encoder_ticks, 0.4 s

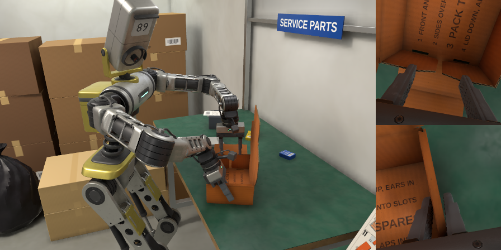R joints 86 42 -113 118 -137 71 85, 454 -168 834, 50 -9 -86, 6 -99 13, 17. L joints 79 28 -86 99 -101 89 -16, 436 76 884, 3 -1 -100, -100 -7 -3, 62. Torso joints 391. Base. Camera 522 -1091 1469, -21 91 -37, 98 21 -4
3032,2527,758,3386,488,2856,3011,17,2947,2364,1066,3171,896,3061,1871,62,391,0,0,2048

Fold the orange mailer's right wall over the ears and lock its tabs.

3003,2515,742,3359,450,2841,3022,33,2941,2361,1060,3166,893,3057,1867,63,389,0,0,2048
